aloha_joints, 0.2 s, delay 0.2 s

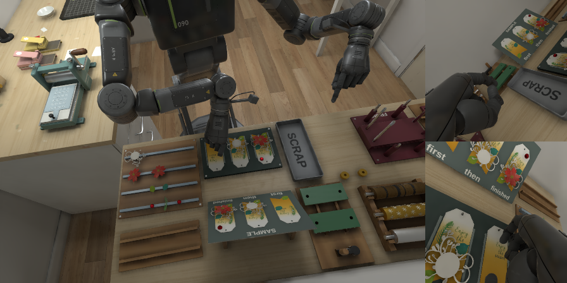R joints 70 14 -98 106 37 -104 117, 399 -25 44, -5 -5 -100, 90 -43 -2, 31, tips 15 15 107, 16 79 107, 6 44 74, -10 40 66, -21 39 59. L joints 1 37 31 115 74 -85 -32, 392 384 162, 23 -16 -96, -80 54 -28, 0, tips 33 -78 94, 29 -110 122, 6 -40 64, -10 -38 59, -22 -38 55. Torso joints 374. Base. Camera 786 -104 747, -50 6 -86, 28 96 -9
[0.014, 0.654, 0.539, 1.999, 1.297, -1.486, -0.562, 0.00, 0.033, -0.078, 0.094, 0.029, -0.110, 0.122, 0.006, -0.040, 0.064, -0.010, -0.038, 0.059, -0.022, -0.038, 0.055, 1.217, 0.252, -1.711, 1.853, 0.653, -1.816, 2.034, 0.32, 0.015, 0.015, 0.107, 0.016, 0.079, 0.107, 0.006, 0.044, 0.074, -0.010, 0.040, 0.066, -0.021, 0.039, 0.059, 0.374, 0.000, 0.000, 0.000]

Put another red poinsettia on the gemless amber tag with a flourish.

[0.013, 0.655, 0.541, 1.996, 1.299, -1.487, -0.565, 0.00, 0.033, -0.078, 0.094, 0.029, -0.109, 0.121, 0.006, -0.040, 0.064, -0.010, -0.038, 0.059, -0.022, -0.038, 0.055, 1.299, 0.669, -1.826, 2.112, 0.506, -1.449, 1.742, 0.33, 0.015, 0.015, 0.107, 0.016, 0.078, 0.107, 0.006, 0.044, 0.074, -0.010, 0.041, 0.066, -0.021, 0.040, 0.059, 0.374, 0.000, 0.000, 0.000]
